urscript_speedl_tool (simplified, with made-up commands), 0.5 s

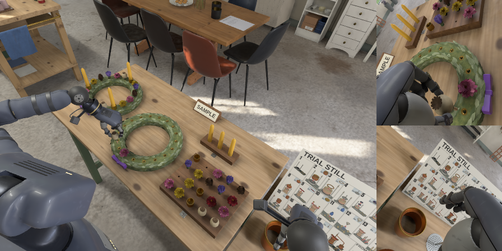R 297 653 225, 0 100 0, 65 0 76, 96, tips 15 -12 123, 21 106 124, 4 106 125, -13 107 122, -28 104 102. L -286 770 646, 0 100 0, -100 0 8, 16, tips 15 -25 124, 16 -67 125, 7 -45 62, -10 -43 56, -22 -42 51. Base. Camera 869, 3 73 68, 100 -4 0

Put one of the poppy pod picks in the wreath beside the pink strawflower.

right: speedl(in_tool([0.000, 0.000, 0.000, 0.00, 0.00, 0.00]), a=5)
right: rq_move(0)
right: set_thumb([0.000, 0.000, 0.000])
right: set_index([0.000, 0.000, 0.000])
right: set_middle([0.000, 0.000, 0.000])
right: set_ring([0.000, 0.000, 0.000])
right: set_little([0.000, 0.000, 0.000])
left: speedl(in_tool([0.000, -0.003, 0.066, 0.00, 0.00, 0.00]), a=5)
left: rq_move(252)
left: set_thumb([0.000, 0.000, 0.000])
left: set_index([0.000, 0.000, 0.000])
left: set_middle([0.000, 0.000, 0.000])
left: set_ring([0.000, 0.000, 0.000])
left: set_little([0.000, 0.000, 0.000])
set_base([0.000, 0.000, 0.000])
